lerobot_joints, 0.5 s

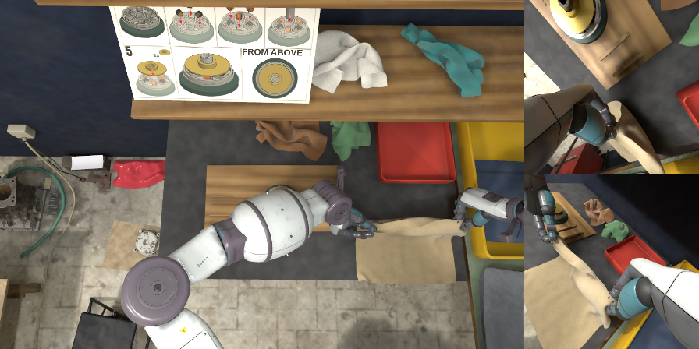R joints 106 49 -84 101 85 -69 18, 707 -150 148, -34 -6 -94, 75 58 -31, 0, tips 16 50 153, 28 62 155, 6 63 155. L joints 126 52 -119 108 120 -52 138, 643 100 128, -1 -91 -41, 25 -40 88, 0, tips 19 -53 153, 30 -65 155, 6 -64 154. Torso joints 452. Base. Camera 458 383 1209, 25 5 -97, 19 -98 0
{"right_j1.pos": 105.8, "right_j2.pos": 48.6, "right_j3.pos": -84.1, "right_j4.pos": 101.1, "right_j5.pos": 85.4, "right_j6.pos": -69.0, "right_j7.pos": 18.2, "right_grip.pos": 0, "right_thumb_x.pos": 16.5, "right_thumb_y.pos": 49.8, "right_thumb_z.pos": 153.5, "right_index_x.pos": 28.2, "right_index_y.pos": 62.0, "right_index_z.pos": 154.6, "right_middle_x.pos": 5.8, "right_middle_y.pos": 62.8, "right_middle_z.pos": 155.3, "left_j1.pos": 125.9, "left_j2.pos": 51.7, "left_j3.pos": -119.1, "left_j4.pos": 108.0, "left_j5.pos": 120.5, "left_j6.pos": -52.5, "left_j7.pos": 137.7, "left_grip.pos": 0, "left_thumb_x.pos": 19.2, "left_thumb_y.pos": -52.7, "left_thumb_z.pos": 152.6, "left_index_x.pos": 29.5, "left_index_y.pos": -65.3, "left_index_z.pos": 155.4, "left_middle_x.pos": 5.6, "left_middle_y.pos": -64.2, "left_middle_z.pos": 154.3, "t1.pos": 452.2, "forward.pos": 0.0, "left.pos": 0.0, "turn_left.pos": 0.0}

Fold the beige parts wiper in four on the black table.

{"right_j1.pos": 104.1, "right_j2.pos": 56.2, "right_j3.pos": -84.9, "right_j4.pos": 112.9, "right_j5.pos": 79.1, "right_j6.pos": -64.8, "right_j7.pos": 24.2, "right_grip.pos": 0, "right_thumb_x.pos": 23.5, "right_thumb_y.pos": 74.1, "right_thumb_z.pos": 144.6, "right_index_x.pos": 28.5, "right_index_y.pos": 45.8, "right_index_z.pos": 148.2, "right_middle_x.pos": 6.6, "right_middle_y.pos": 53.9, "right_middle_z.pos": 150.6, "left_j1.pos": 127.7, "left_j2.pos": 51.5, "left_j3.pos": -121.8, "left_j4.pos": 113.9, "left_j5.pos": 114.3, "left_j6.pos": -50.2, "left_j7.pos": 137.2, "left_grip.pos": 0, "left_thumb_x.pos": 22.1, "left_thumb_y.pos": -61.8, "left_thumb_z.pos": 149.7, "left_index_x.pos": 29.0, "left_index_y.pos": -56.7, "left_index_z.pos": 152.4, "left_middle_x.pos": 6.0, "left_middle_y.pos": -61.2, "left_middle_z.pos": 152.6, "t1.pos": 452.2, "forward.pos": 0.1, "left.pos": -0.1, "turn_left.pos": 0.0}
